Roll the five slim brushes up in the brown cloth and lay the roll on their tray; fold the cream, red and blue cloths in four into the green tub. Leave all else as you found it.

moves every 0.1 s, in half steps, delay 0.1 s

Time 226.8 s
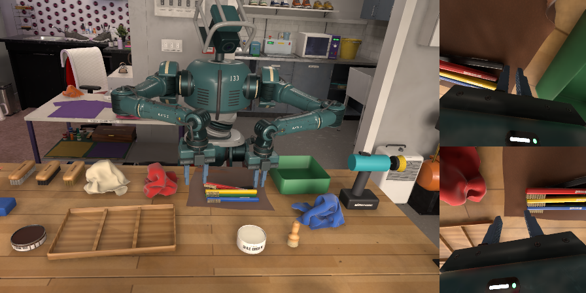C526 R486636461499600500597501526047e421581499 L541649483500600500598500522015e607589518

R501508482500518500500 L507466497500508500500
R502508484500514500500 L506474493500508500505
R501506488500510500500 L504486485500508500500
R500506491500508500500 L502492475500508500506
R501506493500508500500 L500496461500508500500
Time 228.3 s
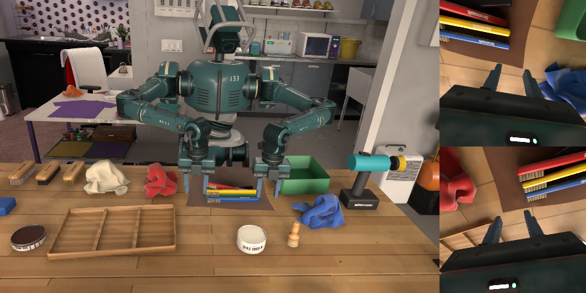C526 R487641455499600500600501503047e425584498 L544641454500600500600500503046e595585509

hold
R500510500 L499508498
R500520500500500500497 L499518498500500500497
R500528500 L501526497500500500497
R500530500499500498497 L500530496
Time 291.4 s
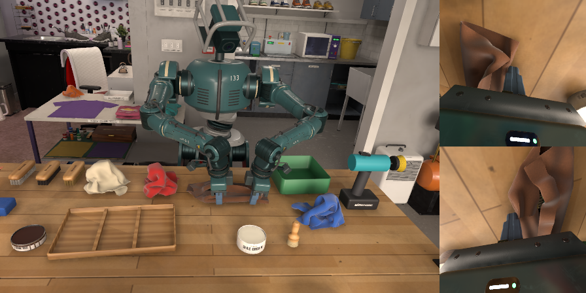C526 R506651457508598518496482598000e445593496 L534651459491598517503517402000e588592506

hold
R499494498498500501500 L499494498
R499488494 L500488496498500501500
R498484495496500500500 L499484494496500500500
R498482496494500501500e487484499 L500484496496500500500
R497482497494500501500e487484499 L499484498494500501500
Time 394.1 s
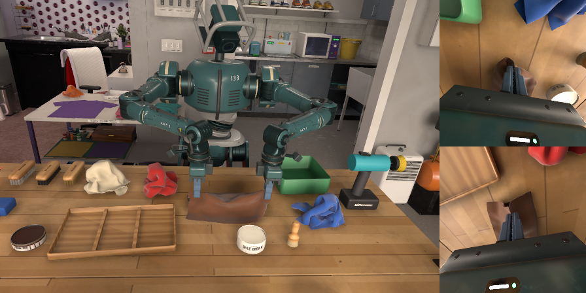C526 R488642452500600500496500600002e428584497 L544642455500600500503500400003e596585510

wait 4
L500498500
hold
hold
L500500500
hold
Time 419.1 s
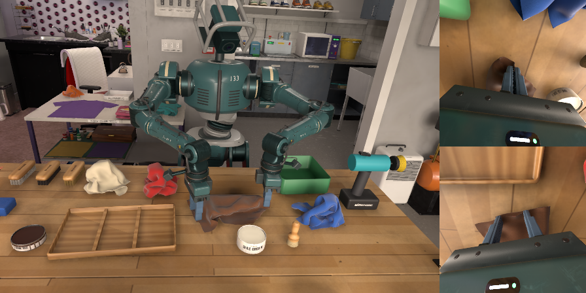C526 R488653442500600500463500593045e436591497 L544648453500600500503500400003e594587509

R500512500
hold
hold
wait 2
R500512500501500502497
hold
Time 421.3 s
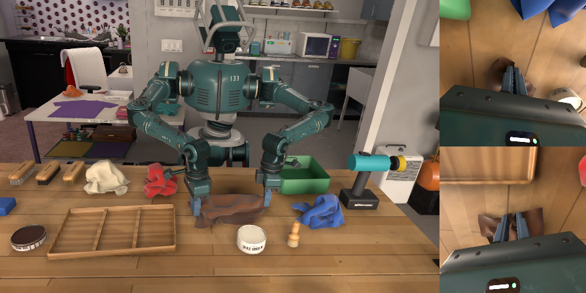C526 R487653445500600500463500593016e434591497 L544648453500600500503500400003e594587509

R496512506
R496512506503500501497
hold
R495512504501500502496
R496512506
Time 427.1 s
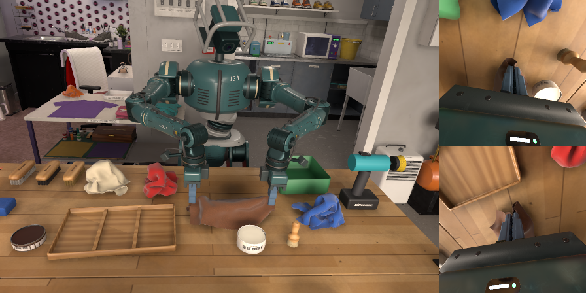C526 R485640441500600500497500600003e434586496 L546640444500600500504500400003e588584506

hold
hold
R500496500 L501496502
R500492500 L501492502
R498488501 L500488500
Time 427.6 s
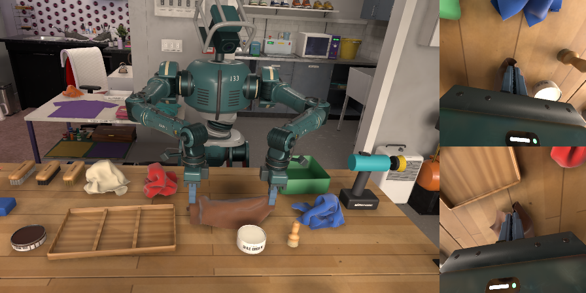C526 R485640441500600500497500600003e434586496 L546640444500600500504500400003e588584506

R499486503 L500486500
R499484503 L500484500
R498484501 L501484502
R498484501 L503484501
R498484501 L503484501
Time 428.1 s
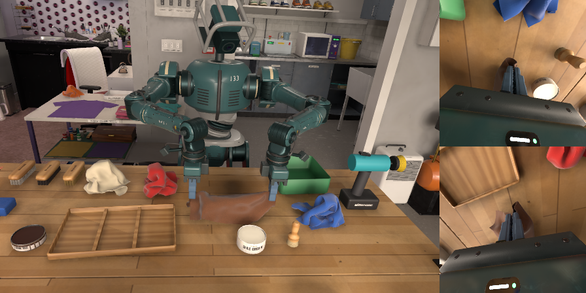C526 R485636442500600500497500600003e433584496 L546636444500600500504500400003e589582506

R498484501 L501486502
R498486501e496484500 L500486500
R499490503e497488499 L502488499
R498492501 L500492500
R498496501 L501496502
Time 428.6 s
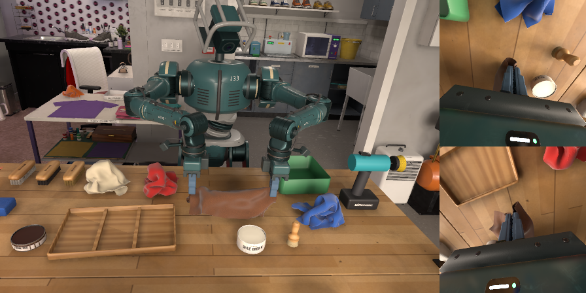C526 R485632442500600500497500600003e433581496 L546632445500600500504500400003e589581506

hold
hold
hold
hold
hold
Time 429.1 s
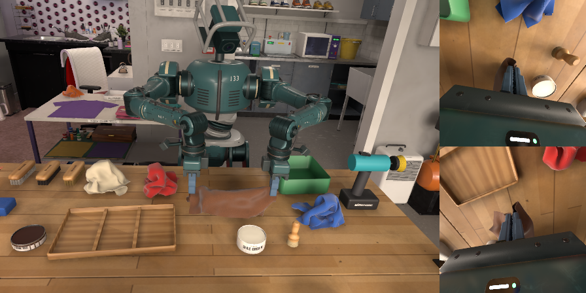C526 R485632442500600500497500600003e432581496 L546632445500600500504500400003e589581506

R500502504 L500502504
R500504509 L500506509
R499506513 L499506512
R500508515 L500508515
R499508518 L501508517e516500506
R500508520 L501508517e514500507
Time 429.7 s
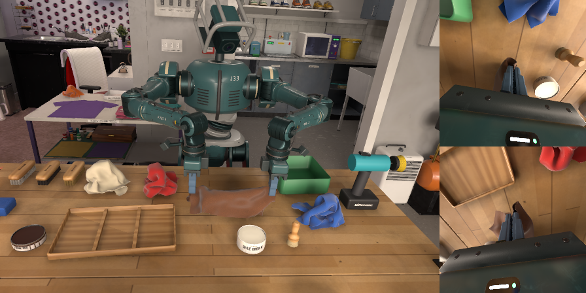C526 R485633445500600499497501600003e430582497 L546633447500600500504500400003e591581507

R500510520 L498508516e511500506
R499512518 L498510516
R499510518 L499510518
R500510520 L500510520
R501510522 L500510520
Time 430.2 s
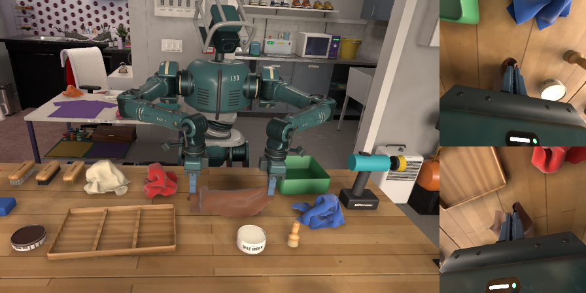C526 R485636450500600500497500600003e426584498 L545636452500600500504500400003e594582509

R499512522 L498512521
R500512520 L498514521
R501512517 L499514518
R499514513 L500512515
R500514509 L499512512
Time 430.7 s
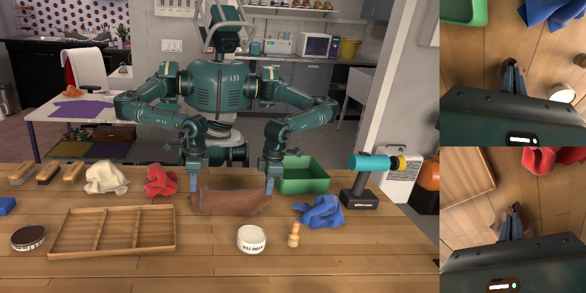C526 R485639455500600500497500600003e423586498 L545640457500600500504500400003e598584511

R500516504 L499514507
R500518500 L500514504
R499520498 L500516504
R499522498 L499516503
R499522498 L501516502
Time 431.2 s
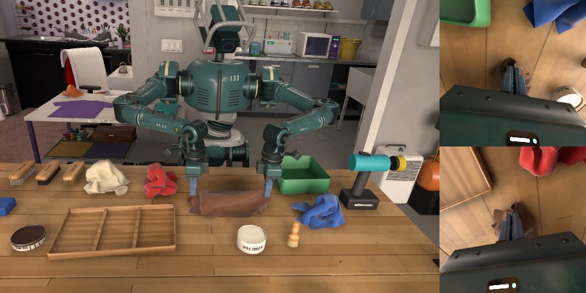C526 R485644456500600500497500600003e422588499 L545643459500600500504500400003e599586512

R499520498 L501514502
R500516500 L499512503
R500512500 L498510501
R500508500
L500502500
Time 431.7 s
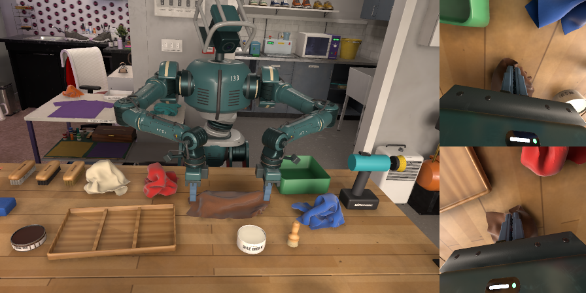C526 R485649456500600500497500600003e423591499 L545647460500600500504500400003e599587512

hold
hold
R499500498500500500510
R498502496500500500513
hold
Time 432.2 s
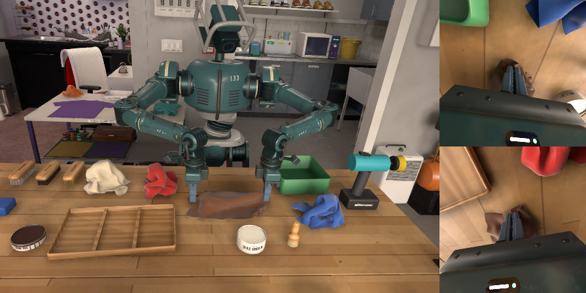C526 R485649456500600500497500600005e423591499 L545647460500600500504500400003e599588512

R499502498500500500511
R498502496
R498500496500500500503
R498492496
R499484498500500500503
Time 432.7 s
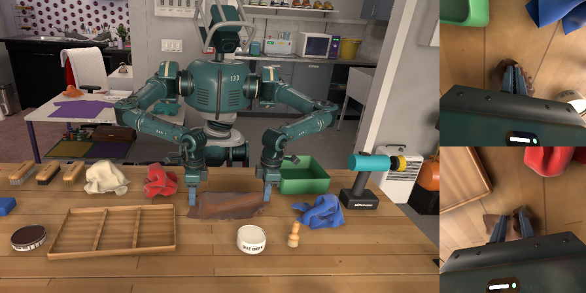C526 R484650455500600500497500600027e423591499 L545647460500600500504500400003e599588512

R499474498
R498468496500500500504
R498470496e499478498
R498478496
R500490489
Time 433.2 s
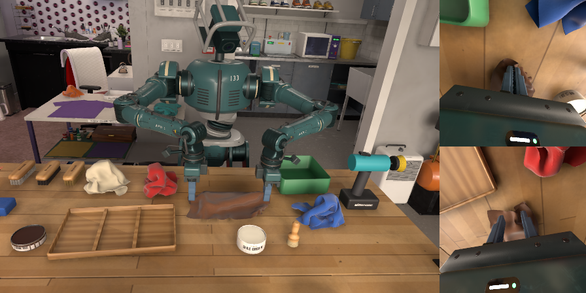C526 R484643454500600500497500600034e423588499 L545647460500600500504500400003e599588512

R501498482
R502502475
R501502471
R501504471
R500502476
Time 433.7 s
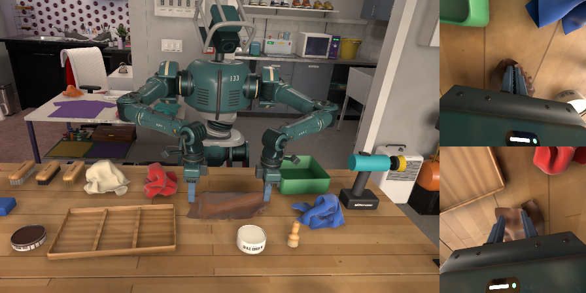C526 R484642449500600500497500600034e426587498 L545647460500600500504500400003e599588512

hold
R500500496
hold
hold
hold
R500508500
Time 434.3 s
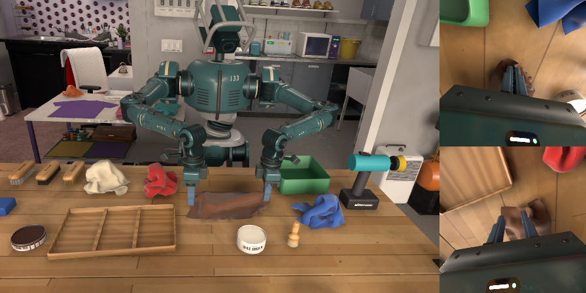C526 R484643446500600500497500600034e429587497 L545647460500600500504500400003e599588512

R502516499
R504522498
R504526498
R504528498
R503526497
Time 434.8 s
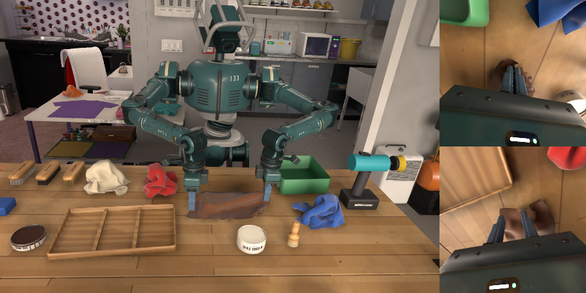C526 R485648446500600500497500600034e430589497 L545647460500600500504500400003e599588512

R503522497
R504516498
R502508499
hold
hold
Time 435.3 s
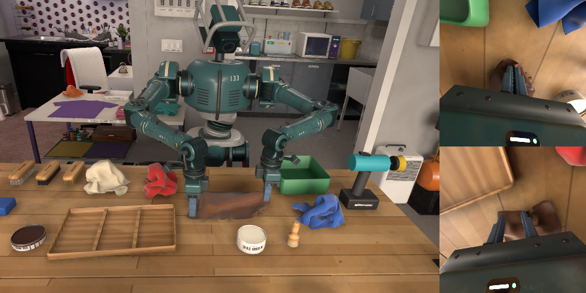C526 R485652445500600500497500600034e431592497 L545647460500600500504500400003e599588512

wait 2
R500504500
R500508500
R500510500
R500508500
R500510500
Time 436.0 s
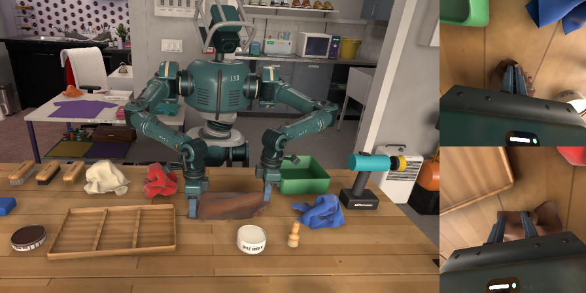C526 R485653445500600500497500600034e431592497 L545647460500600500504500400003e599588512

hold
R500512500
hold
hold
R500510500500500500497
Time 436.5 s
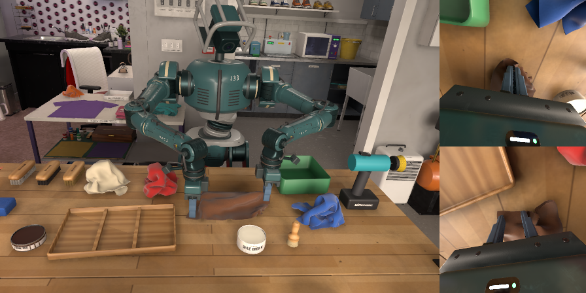C526 R485653445500600500497500600034e432592497 L545647460500600500504500400003e599588512

R501510502500500500509
R499510503498500501497
hold
R500510504
R499510503500500500497
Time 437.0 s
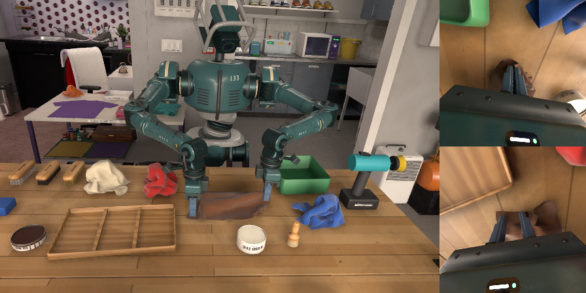C526 R486653445500600500496500600028e431592497 L545647460500600500504500400003e599588512

R499510503500500500496
R499510503
R499512503501500502497
hold
R499510503500500500497
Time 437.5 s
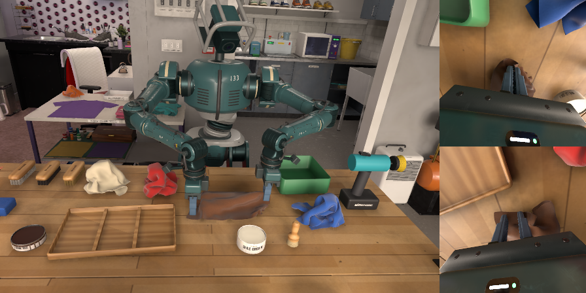C526 R486653446500600500496500600021e431593497 L545647460500600500504500400003e599588512

hold
R499510503498500501497
hold
R499512503500500500497
hold
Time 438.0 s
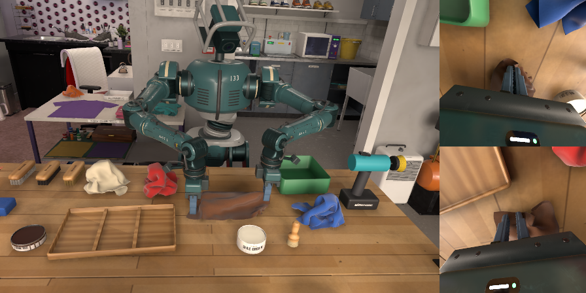C526 R486653447500600500496500600013e430593498 L545647460500600500504500400003e599588512

R497510503501500502497
hold
R499510503500500500497
R497510503
R496512502500502500505
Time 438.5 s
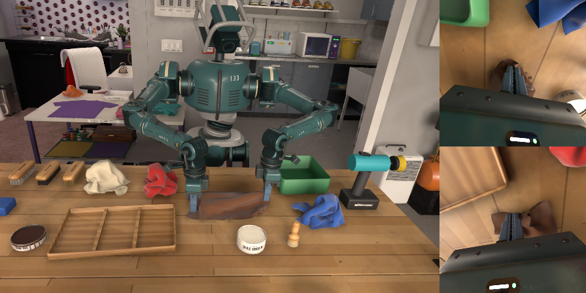C526 R486653448500600500496500600001e430593498 L545647460500600500504500400003e599588512

R497510503
R498512505501500502495
hold
hold
R498510501
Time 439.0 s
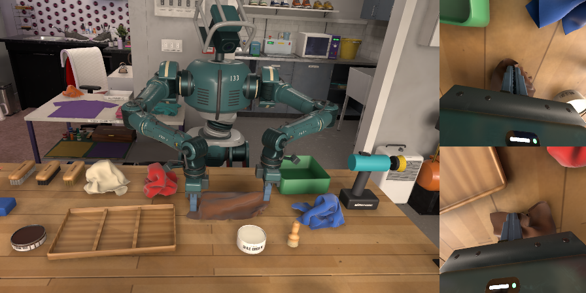C526 R486653448500600500496500600000e429593498 L545647460500600500504500400003e599588512

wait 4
R498498501
R496492502
R497482499
R498474501
R498470501
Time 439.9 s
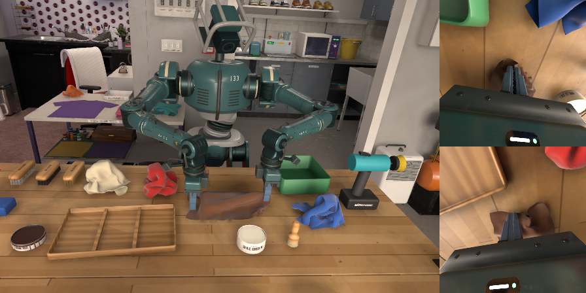C526 R485651448500600500497500600000e429592498 L545647460500600500504500400003e599588512

R500470500
R499470503
R501470506
R502470510
R503470516
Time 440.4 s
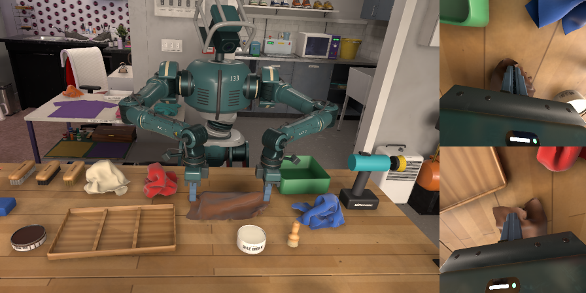C526 R485643449500600500496500600000e428588498 L545647460500600500504500400003e599588512

R502470519
R503470521
R503474521
R503478523
R504482524
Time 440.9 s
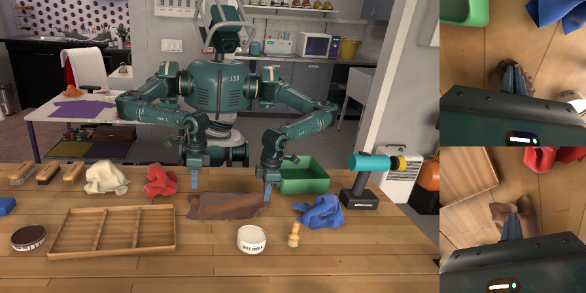C526 R486635454500600500496500600000e425585498 L545647460500600500504500400003e599588512

R504482524498500501500
R503484527496500500500e484484503
R503484531496500500500e483486505 Le500502500
R504486533496500500500
R503488531496500500500
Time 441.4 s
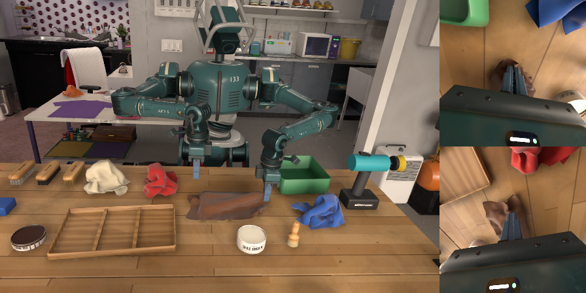C526 R487630462500600497496503600000e421582499 L545647460500600500504500400003e599588512

R503492531496500500500
R503490527496500500500
R502490523496500500500
R502492519496500500500
hold
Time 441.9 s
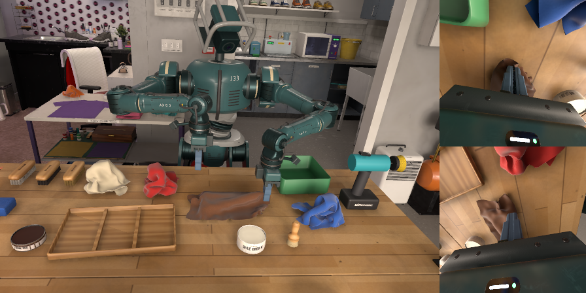C526 R487627469500600492497508600000e417581500 L545647460500600500504500400003e599588512

hold
hold
R499508487503500501512
R498514475504500500524
R497520462506500499500
